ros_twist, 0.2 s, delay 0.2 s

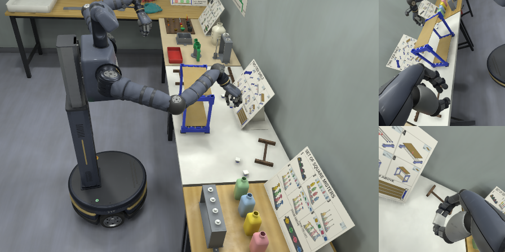R 709 -253 236, -1 -3 -100, 90 -43 1, 20, tips 15 29 124, 23 64 125, 7 64 125, -10 43 56, -22 41 51. L 331 470 338, 0 0 -100, -42 91 0, 16, tips 15 -31 124, 23 -63 125, 7 -62 125, -10 -40 66, -21 -40 59. Base. Camera 51 -1542 1222, 24 73 -63, 96 -25 8

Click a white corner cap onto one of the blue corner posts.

right_twist: {linear: {x: -0.152, y: 0.086, z: 0.130}, angular: {x: 0.06, y: -0.01, z: 0.42}}
right_gripper: {position: 0.005}
right_thumb: {thumb_x: 0.000, thumb_y: 0.000, thumb_z: 0.000}
right_index: {index_x: 0.000, index_y: 0.000, index_z: 0.000}
right_middle: {middle_x: 0.000, middle_y: 0.000, middle_z: 0.000}
right_ring: {ring_x: 0.000, ring_y: 0.000, ring_z: 0.000}
right_little: {little_x: 0.000, little_y: 0.000, little_z: 0.000}
left_twist: {linear: {x: 0.000, y: 0.000, z: 0.000}, angular: {x: 0.00, y: 0.00, z: 0.00}}
left_gripper: {position: 0.016}
left_thumb: {thumb_x: 0.000, thumb_y: 0.000, thumb_z: 0.000}
left_index: {index_x: 0.000, index_y: 0.000, index_z: 0.000}
left_middle: {middle_x: 0.000, middle_y: 0.000, middle_z: 0.000}
left_ring: {ring_x: 0.000, ring_y: 0.000, ring_z: 0.000}
left_little: {little_x: 0.000, little_y: 0.000, little_z: 0.000}
cmd_vel: {linear: {x: 0.000, y: 0.000}, angular: {z: 0.00}}
